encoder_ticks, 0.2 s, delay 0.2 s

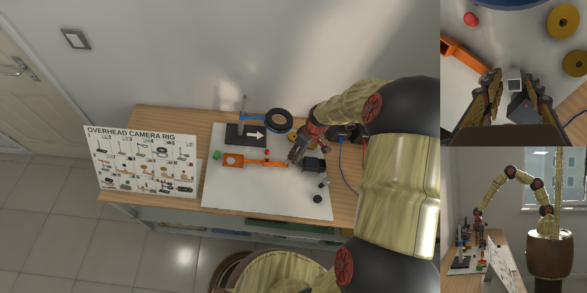R joints -7 22 33 91 0 34 -49, 591 68 889, 0 0 -100, 83 -56 0, 41. Torso joints 253. Camera 42 217 1729, 48 19 -86, 36 -93 0
1971,2301,2418,3080,2049,2439,1487,41,253

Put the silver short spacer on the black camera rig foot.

1971,2302,2418,3079,2048,2440,1488,12,253
